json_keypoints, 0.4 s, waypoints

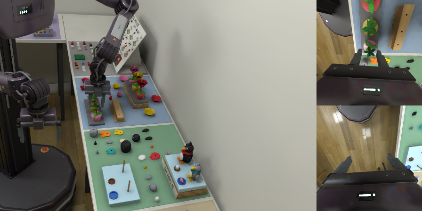R 390 -224 174, 0 0 -100, 71 71 0, 110. L 356 133 103, -1 0 -100, 73 68 -1, 44. Base. Camera 1048 -773 975, -32 74 -59, 85 49 16
{"right": {"points": [389.9, -224.7, 293.8, 343.6, -270.4, 173.8, 435.6, -178.5, 173.7]}, "left": {"points": [356.2, 133.2, 222.7, 378.8, 154.8, 102.5, 332.2, 111.1, 102.8]}, "base": [0.0, 0.0, 0.000]}

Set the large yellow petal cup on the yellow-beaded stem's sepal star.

{"right": {"points": [389.9, -224.2, 293.9, 343.6, -270.0, 173.9, 435.5, -178.0, 173.8]}, "left": {"points": [357.0, 134.8, 233.1, 379.2, 156.7, 112.9, 333.1, 112.4, 113.3]}}
